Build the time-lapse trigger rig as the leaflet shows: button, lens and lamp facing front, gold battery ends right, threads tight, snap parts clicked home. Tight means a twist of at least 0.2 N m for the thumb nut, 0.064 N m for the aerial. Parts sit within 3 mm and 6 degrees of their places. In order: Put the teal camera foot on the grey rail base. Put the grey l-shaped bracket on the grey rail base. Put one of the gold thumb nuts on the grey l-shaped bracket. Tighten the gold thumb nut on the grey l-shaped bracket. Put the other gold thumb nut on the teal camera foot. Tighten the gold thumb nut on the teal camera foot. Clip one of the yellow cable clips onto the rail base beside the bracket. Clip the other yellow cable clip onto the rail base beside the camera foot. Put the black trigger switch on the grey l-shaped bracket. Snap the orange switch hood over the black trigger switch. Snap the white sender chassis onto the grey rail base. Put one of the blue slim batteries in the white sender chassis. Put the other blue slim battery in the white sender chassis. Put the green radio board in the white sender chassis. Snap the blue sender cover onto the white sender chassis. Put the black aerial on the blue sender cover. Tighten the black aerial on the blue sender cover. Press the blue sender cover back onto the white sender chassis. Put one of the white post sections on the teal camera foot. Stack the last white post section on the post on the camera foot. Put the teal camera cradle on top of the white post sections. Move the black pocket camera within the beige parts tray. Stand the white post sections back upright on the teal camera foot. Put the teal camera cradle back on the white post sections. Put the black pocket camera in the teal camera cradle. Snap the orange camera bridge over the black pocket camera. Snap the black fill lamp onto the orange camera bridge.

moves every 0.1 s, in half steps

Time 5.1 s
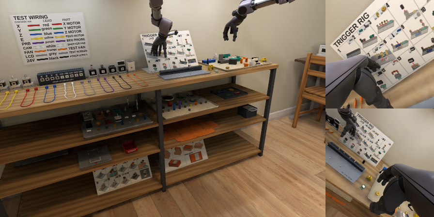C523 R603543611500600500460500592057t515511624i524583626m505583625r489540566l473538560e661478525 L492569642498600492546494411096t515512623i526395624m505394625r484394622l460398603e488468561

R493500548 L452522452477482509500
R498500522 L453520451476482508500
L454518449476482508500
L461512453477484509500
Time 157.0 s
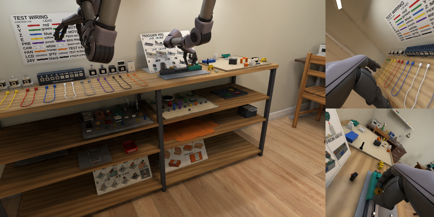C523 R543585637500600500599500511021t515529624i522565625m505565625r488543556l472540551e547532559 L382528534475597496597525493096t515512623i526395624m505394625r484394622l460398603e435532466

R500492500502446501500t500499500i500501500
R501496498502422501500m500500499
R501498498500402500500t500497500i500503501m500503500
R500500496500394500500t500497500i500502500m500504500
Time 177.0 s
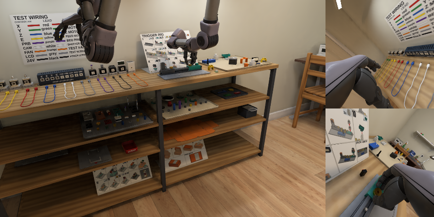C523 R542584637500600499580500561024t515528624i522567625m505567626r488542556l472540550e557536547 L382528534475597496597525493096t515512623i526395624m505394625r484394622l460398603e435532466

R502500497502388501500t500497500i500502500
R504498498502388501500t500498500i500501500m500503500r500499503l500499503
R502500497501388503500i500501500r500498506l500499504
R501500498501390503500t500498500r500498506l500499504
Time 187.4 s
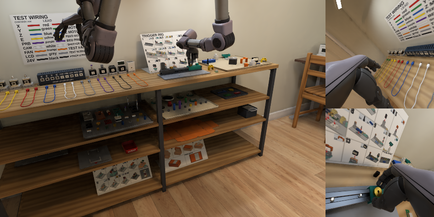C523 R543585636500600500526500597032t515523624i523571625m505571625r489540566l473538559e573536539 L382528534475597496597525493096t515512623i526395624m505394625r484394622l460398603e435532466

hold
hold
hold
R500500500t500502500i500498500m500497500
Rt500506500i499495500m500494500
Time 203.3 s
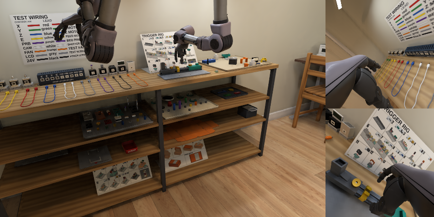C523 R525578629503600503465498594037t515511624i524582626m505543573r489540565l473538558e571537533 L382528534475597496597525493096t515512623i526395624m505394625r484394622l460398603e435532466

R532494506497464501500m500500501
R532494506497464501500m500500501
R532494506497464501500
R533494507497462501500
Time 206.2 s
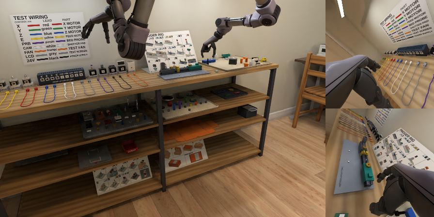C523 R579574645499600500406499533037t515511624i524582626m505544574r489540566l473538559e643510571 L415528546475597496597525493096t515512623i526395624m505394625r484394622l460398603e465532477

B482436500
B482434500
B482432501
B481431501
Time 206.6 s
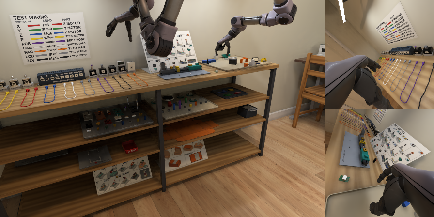C523 R608574656500600500406500533037t515511624i524582626m505544574r489540566l473538559e670510581 L443528556475597496597525493096t515512623i526395624m505394625r484394622l460398603e492532487

B481430500
B480429500
B481430500
B481432501
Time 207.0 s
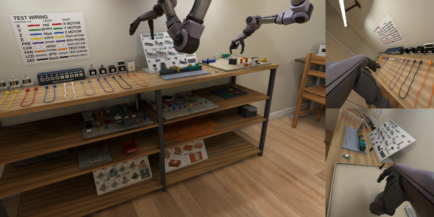C523 R637574667500600500406500533037t515511624i524582626m505544574r489540566l473538559e699510592 L472528567475597496597525493096t515512623i526395624m505394625r484394622l460398603e521532498

B482435501
B483438500
B484440500
B485444500
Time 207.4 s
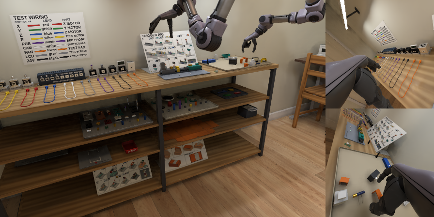C523 R663574677500600500406500533037t515511624i524582626m505544574r489540566l473538559e726510602 L498528576475597496597525493096t515512623i526395624m505394625r484394622l460398603e548532507

B486450500
B487455500
B489461501
B492468501
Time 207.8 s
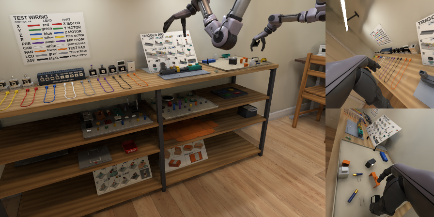C523 R680574683500600500406499533037t515511624i524582626m505544574r489540566l473538559e745510609 L516528583475597496597525493096t515512623i526395624m505394625r484394622l460398603e567532514

B493474500
B495482500
B497489500
hold
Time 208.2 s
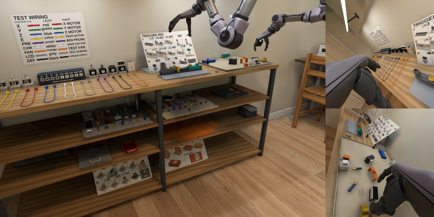C523 R687574686499600500406499533037t515511624i524582626m505544574r489540566l473538559e753510612 L522528585475597496597525493096t515512623i526395624m505394625r484394622l460398603e575532517

hold
hold
hold
hold
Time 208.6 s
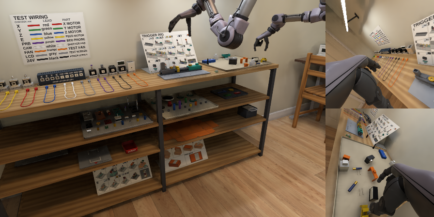C523 R687574686500600500406500533037t515511624i524582626m505544574r489540566l473538559e753510612 L522528585475597496597525493096t515512623i526395624m505394625r484394622l460398603e575532517

R507508500499492502500
R516514501500484504500
R527522503500476507500
R531528503500470507500
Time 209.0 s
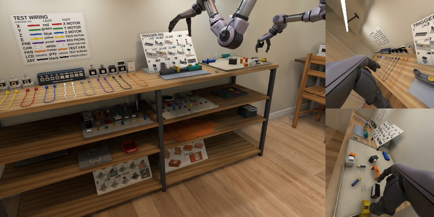C523 R691578686496600500402496520037t515511624i524582626m505544574r489540566l473538559e753509614 L522528585475597496597525493096t515512623i526395624m505394625r484394622l460398603e575532517

R533530505501468510500
R531528503501470510500
R525526502500478507500
R514524500500486504500
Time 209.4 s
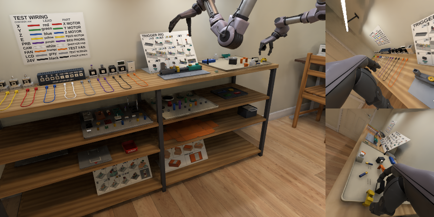C523 R696583686490599499401490501037t515511624i524582626m505544574r489540566l473538559e750509618 L522528585475597496597525493096t515512623i526395624m505394625r484394622l460398603e575532517

R507516500
R502506501500498500500
R500500500
hold
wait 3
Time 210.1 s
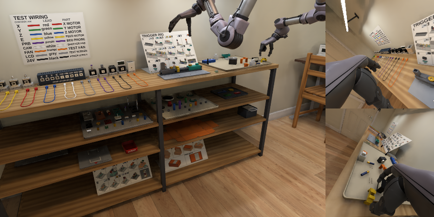C523 R697585686490599499401490499037t515511624i524582626m505544574r489540566l473538559e749510619 L522528585475597496597525493096t515512623i526395624m505394625r484394622l460398603e575532517

R498500499
hold
hold
hold
R500514500
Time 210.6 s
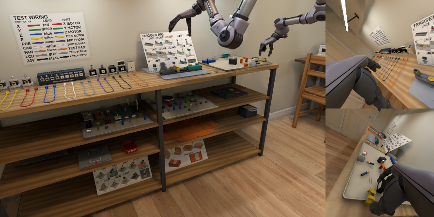C523 R696585686490599499401490499037t515511624i524582626m505544574r489540566l473538559e749510619 L522528585475597496597525493096t515512623i526395624m505394625r484394622l460398603e575532517

R498526499499502502500
R497532498
R498532499
R500528500
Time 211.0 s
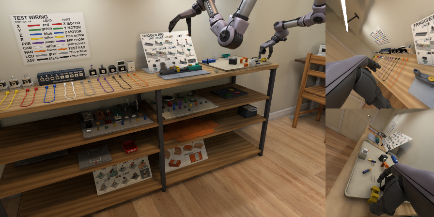C523 R696591686489599498401489500037t515511624i524582626m505544574r489540566l473538559e744514618 L522528585475597496597525493096t515512623i526395624m505394625r484394622l460398603e575532517

R500522500
R500512500
hold
hold
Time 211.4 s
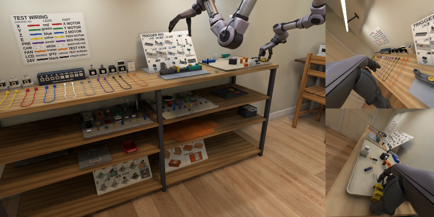C523 R696594686489599498401489500037t515511624i524582626m505544574r489540566l473538559e742515619 L522528585475597496597525493096t515512623i526395624m505394625r484394622l460398603e575532517

hold
R500500500500498500500t500503500i500496500
R502500501500494500500t500507500i499493500
Rt500510500i499490500
Rt500510500i499490500
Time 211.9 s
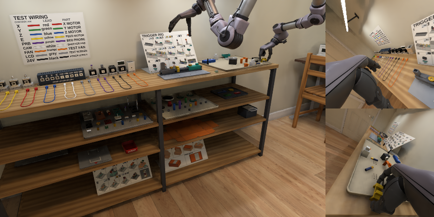C523 R696594686489599498401489497028t515517624i523575626m505544574r489540566l473538559e741515619 L522528585475597496597525493096t515512623i526395624m505394625r484394622l460398603e575532517

Rt500509500
Rt500498500i500499500
Rt501508498i499489497m500500499r500500499l500500499
R498498499t502519495i498479493m500500497r500500497l500500497
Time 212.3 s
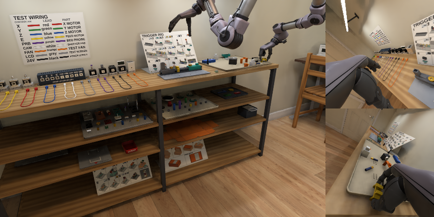C523 R696594686489599498401489497023t515519624i523571626m505544574r489540566l473538559e741515619 L522528585475597496597525493096t515512623i526395624m505394625r484394622l460398603e575532517

R500480500t503528492i498474490
R497462501500504500500i498475491m500500497r500500497l500500498
R491460499499514497500t505528492i498474491m500500497r500500497l500500498
R481470497498524496500m500500497l500500498
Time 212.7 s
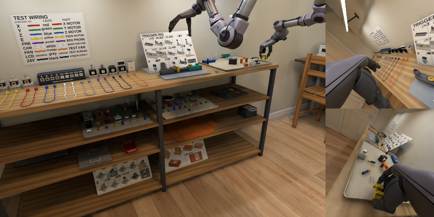C523 R696589686489599498401489500021t513521624i523569625m505544570r489540562l473538556e747512618 L522528585475597496597525493096t515512623i526395624m505394625r484394622l460398603e575532517

R473476494498532496500m500500497r500500497l500500498
R469476497498538496500
R467476495498540496500i498473490m500500497r500501497l500501498
R467478495498538496500
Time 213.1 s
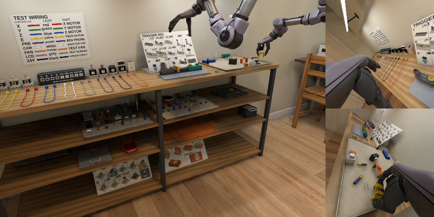C523 R689582685493600499404494528021t513521624i523570625m505544567r489540558l473538554e751512612 L522528585475597496597525493096t515512623i526395624m505394625r484394622l460398603e575532517

R468478494498538496500m500500497r500501498l500501498
R467478495499540497500
R467478495499540497500
R467478495499540497500t507527492m500501499r500502499l500501499
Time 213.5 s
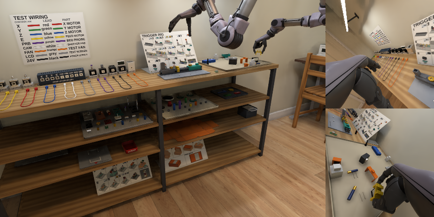C523 R682578684495600499416496554021t513521624i523570625m505544564r488541556l473539552e749517605 L522528585475597496597525493096t515512623i526395624m505394625r484394622l460398603e575532517

R467476495500540496500
R468478494499538494500
R467480495499538494500
R471482498500534496500
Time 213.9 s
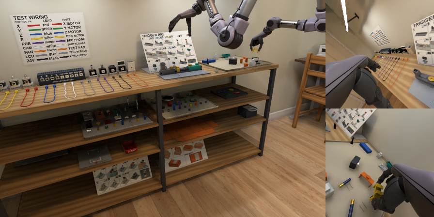C523 R676573683498600499435499576021t515521624i523570625m505545563r488543556l472540551e739526598 L522528585475597496597525493096t515512623i526395624m505394625r484394622l460398603e575532517

R478484498500528496500
R485488497499520497500
R492494497501510498500
hold
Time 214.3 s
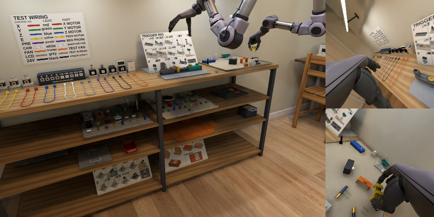C523 R672570683500600500447500585021t515521624i523570625m505545563r488543556l472540551e730531595 L522528585475597496597525493096t515512623i526395624m505394625r484394622l460398603e575532517

hold
hold
B500501500
B501504500
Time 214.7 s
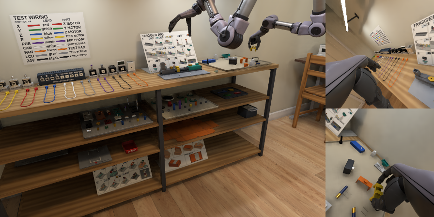C523 R672570682500600500447500585021t515521624i523570625m505545563r488543556l472540551e730531595 L522528585475597496597525493096t515512623i526395624m505394625r484394622l460398603e575532517

B503510500
B506518500
B508527500
B510534500
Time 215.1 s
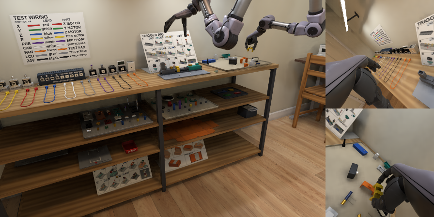C523 R664570680500600500447500585021t515521624i523570625m505545563r488543556l472540551e723531592 L514528582475597496597525493096t515512623i526395624m505394625r484394622l460398603e568532515

B511541500
B513547500
B515552500
B517557500
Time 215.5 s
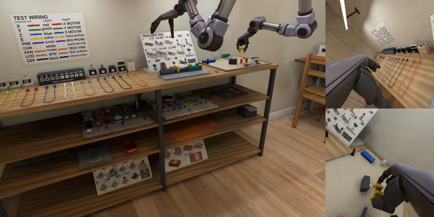C523 R643570672500600500447500585021t515521624i523570625m505545563r488543556l472540551e704531585 L493528575475597496597525493096t515512623i526395624m505394625r484394622l460398603e550532508

B518561499
R500500500 B518564499
B519567500
B520568500
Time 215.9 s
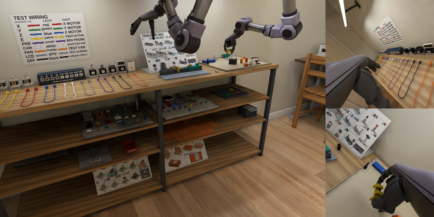C523 R620570664500600500447500585021t515521624i523570625m505545563r488543556l472540551e678531576 L470528566475597496597525493096t515512623i526395624m505394625r484394622l460398603e523532499

B520569500
B520570500
B519568500
B519566500
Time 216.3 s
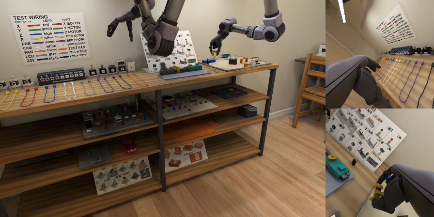C523 R587570652500600500447500585021t515521624i523570625m505545563r488543556l472540551e649531565 L437528555475597496597525493096t515512623i526395624m505394625r484394622l460398603e494532488

B519564500
B518561500
B516556499
B515552499
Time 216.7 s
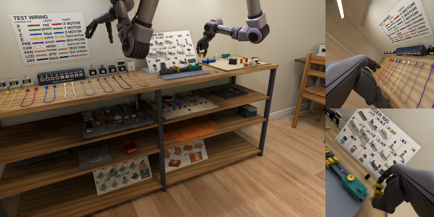C523 R563570643500600500447500585021t515521624i523570625m505545563r488543556l472540551e623531556 L412528546475597496597525493096t515512623i526395624m505394625r484394622l460398603e468532479

B513547500
B511539500
B509533500
B508526500
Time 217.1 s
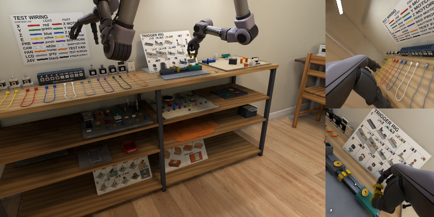C523 R548570638500600500447500585021t515521624i523570625m505545563r488543556l472540551e606531550 L398528541475597496597525493096t515512623i526395624m505394625r484394622l460398603e451532473

B506519500
B503510500
hold
hold
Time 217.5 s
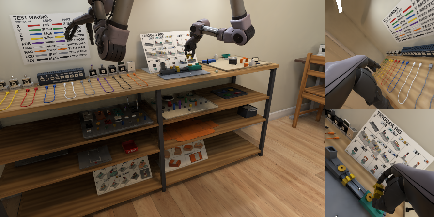C523 R543570636500600500447500585021t515521624i523570625m505545563r488543556l472540551e601531548 L393528539475597496597525493096t515512623i526395624m505394625r484394622l460398603e446532471

hold
hold
hold
hold
R494508498500508500500
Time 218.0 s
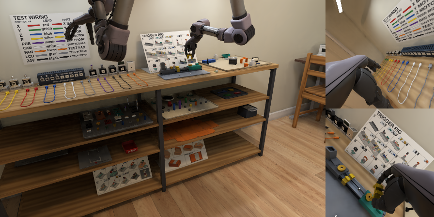C523 R543570636500600500448500585021t515521624i523570625m505545563r488543556l472540551e601531548 L393528539475597496597525493096t515512623i526395624m505394625r484394622l460398603e446532471

R484516495500516500500
R472526491500524500500
R468532491500532500500
R464536489500534500500
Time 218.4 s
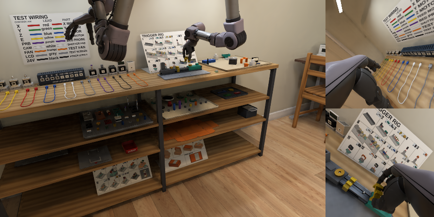C523 R538576634499600500465500594021t515521624i523570625m505545563r488543556l472540551e588536542 L393528539475597496597525493096t515512623i526395624m505394625r484394622l460398603e446532471

R466534490500532500500
R477534492501524498500
R486532496501514498500
R496522500
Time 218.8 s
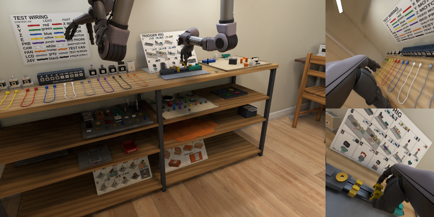C523 R533583633500600500480500598021t515521624i523570625m505545563r488543556l472540551e576538537 L393528539475597496597525493096t515512623i526395624m505394625r484394622l460398603e446532471

hold
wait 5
R503500499
hold
hold
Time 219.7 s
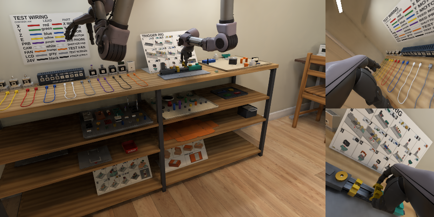C523 R534583633500600500480500598021t515521624i523570625m505545563r488543556l472540551e576538537 L393528539475597496597525493096t515512623i526395624m505394625r484394622l460398603e446532471

hold
R497502501500502500500
R496506500501504498500
R498506499501504498500
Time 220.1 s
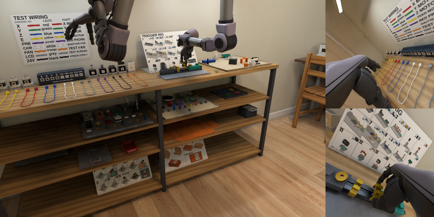C523 R533584633501600501481499598021t515521624i523570625m505545563r488543556l472540551e575538537 L393528539475597496597525493096t515512623i526395624m505394625r484394622l460398603e446532471

R500506500
R502506501
R500508500
hold
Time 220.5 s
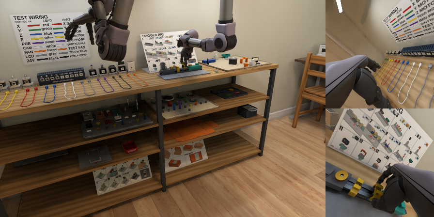C523 R533585633501600501482499598021t515521624i523570625m505545563r488543556l472540551e574538536 L393528539475597496597525493096t515512623i526395624m505394625r484394622l460398603e446532471

hold
R501512498
R501522498
R499528497
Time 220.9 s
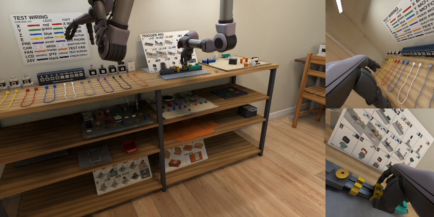C523 R533588633501600500482500598021t515521624i523570625m505545563r488543556l472540551e574538536 L393528539475597496597525493096t515512623i526395624m505394625r484394622l460398603e446532471

R498526499
R500516500
hold
R498506499
hold
R498502499
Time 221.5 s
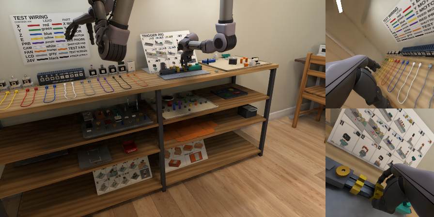C523 R533590633501600501482499598022t515521624i522569625m505545563r488543556l472540551e574538536 L393528539475597496597525493096t515512623i526395624m505394625r484394622l460398603e446532471

R499498497
R498496499
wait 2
R500500500t503514497i499486496
Rt500501500i500499500
Rt500499500i500501500
hold
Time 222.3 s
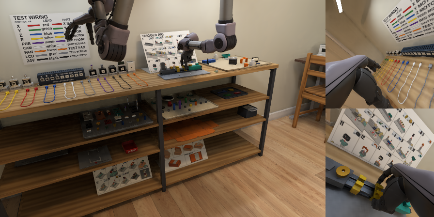C523 R533590633501600501482499598025t514519624i523572625m505545563r488543556l472540551e574538536 L393528539475597496597525493096t515512623i526395624m505394625r484394622l460398603e446532471

Rt501500500i500501500
R498498499t500499500
R498484499t500495500i500504500m500500501
R500468500i501506500m500499505r500498505l500499504
R502462501t501497500m500500506r500499505l501498505
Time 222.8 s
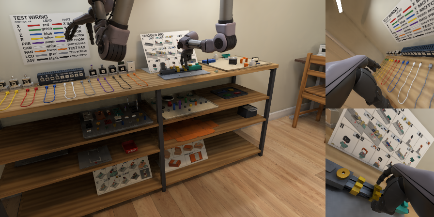C523 R533587633501600501482499598030t514515624i523576625m505544565r488543557l472539552e574538536 L393528539475597496597525493096t515512623i526395624m505394625r484394622l460398603e446532471

R500466500i500502500m500500506r500499505l500498506
R500480500m500500506r500499505l500499505
Rm500499505r500499505
Rr500499504
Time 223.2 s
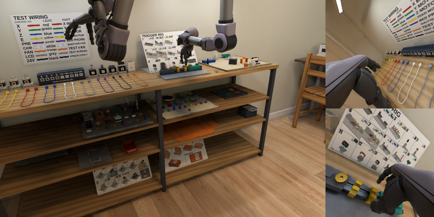C523 R533582633501600501482499598032t515514624i523578625m505544573r489541564l473538559e575538536 L393528539475597496597525493096t515512623i526395624m505394625r484394622l460398603e446532471

hold
R500498500t500502500i500499500
R502488504500496500500t500505500i500495500
R503480509500488500500
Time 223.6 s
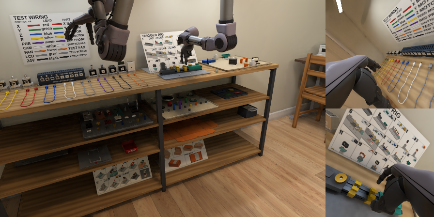C523 R533580633501600501480499598027t515517624i523575625m505543574r489540566l473538559e575538537 L393528539475597496597525493096t515512623i526395624m505394625r484394622l460398603e446532471

R507484519500478500500t500504500i500496500
R510494525499470502500t500503500i500496500
R512500529499466502500t500503500
R514500530500464500500t500503500
